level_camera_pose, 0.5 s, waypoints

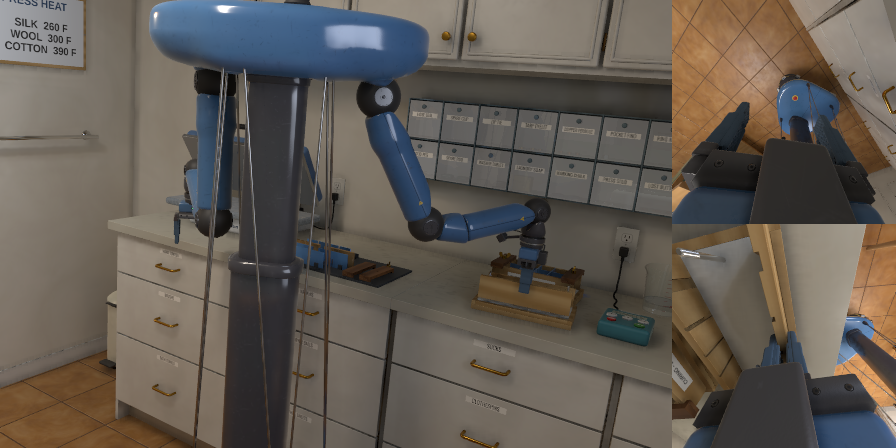R 584 501 1689, 0 100 0, -44 0 -90, 12. L -410 499 1912, 0 100 0, 99 0 11, 94. Base. Camera 591, 2 21 98, 100 -9 0
R646625672500600500456500410012 L397625728500600500599500511094 B500500500

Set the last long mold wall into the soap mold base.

R646627672500600500456500410000
